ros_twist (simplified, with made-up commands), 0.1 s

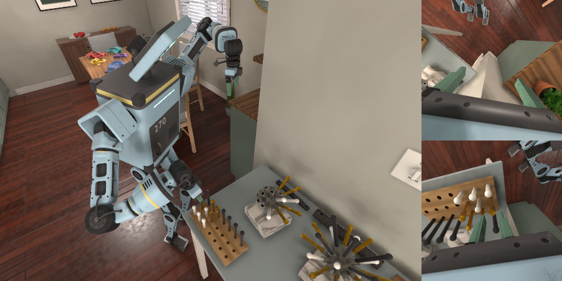R 354 -223 939, 14 23 -96, -85 52 0, 27. L 340 291 1216, 0 0 -100, 0 100 0, 110. Base. Camera 678 -714 1742, -34 69 -64, 92 39 -6

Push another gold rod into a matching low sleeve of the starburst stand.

right_twist: {linear: {x: 0.000, y: 0.000, z: 0.000}, angular: {x: 0.00, y: 0.00, z: 0.00}}
right_gripper: {position: 0.027}
left_twist: {linear: {x: 0.000, y: 0.000, z: 0.000}, angular: {x: 0.00, y: 0.00, z: 0.00}}
left_gripper: {position: 0.110}
cmd_vel: {linear: {x: 0.000, y: 0.000}, angular: {z: 0.00}}
